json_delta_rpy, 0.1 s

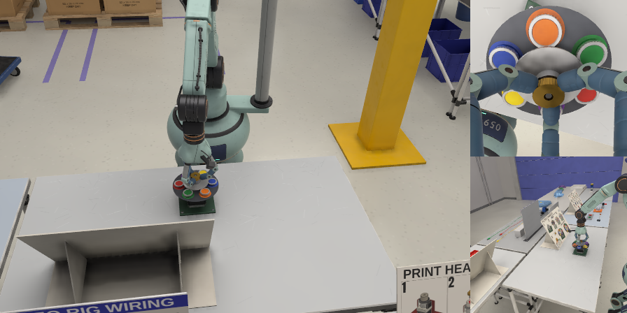R 409 -21 98, 0 0 -100, 5 -100 0, 23, tips 0 -20 131, 18 7 131, -15 12 131. Base. Camera 1454 64 990, -79 2 -61, 1 100 2

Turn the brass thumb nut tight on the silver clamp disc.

{"arm": {"grip": 0.06, "thumb": {"thumb_x": 0.0, "thumb_y": -5.4, "thumb_z": 3.8}, "index": {"index_x": 9.6, "index_y": -0.9, "index_z": 6.0}, "middle": {"middle_x": -3.8, "middle_y": 9.1, "middle_z": 7.0}}}
